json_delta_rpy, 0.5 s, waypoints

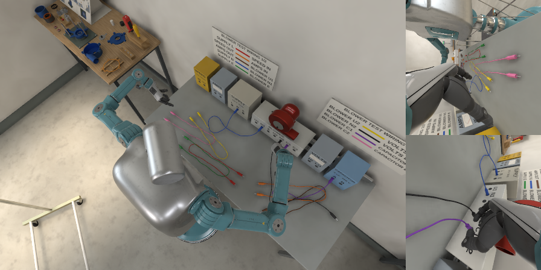R 569 -284 87, 53 -30 -80, 24 95 -19, 13, tips 18 27 106, 17 67 107, 6 44 73. L 380 423 145, 58 -28 -77, 42 91 0, 72, tips 15 12 123, 15 -105 124, 6 -44 74. Base. Camera 26 -376 1358, 23 35 -91, 69 -72 -11

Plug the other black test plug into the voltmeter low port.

{"right": {"position": {"x": -27.6, "y": -60.8, "z": 2.5}, "rotation": {"roll": 3.8, "pitch": -2.6, "yaw": -32.1}, "grip": 0.14, "thumb": {"thumb_x": 0.4, "thumb_y": 0.3, "thumb_z": 0.0}, "index": {"index_x": -0.1, "index_y": 0.0, "index_z": -0.1}, "middle": {"middle_x": 0.0, "middle_y": -0.2, "middle_z": 0.4}}, "left": {"position": {"x": 0.0, "y": 0.1, "z": 0.0}, "thumb": {"thumb_x": 0.0, "thumb_y": -0.3, "thumb_z": 0.1}, "index": {"index_x": 0.4, "index_y": -0.3, "index_z": 0.4}, "middle": {"middle_x": 0.0, "middle_y": 0.0, "middle_z": -0.1}}, "base": {"forward": 0.0, "left": -0.1, "turn_left": 0.0}}
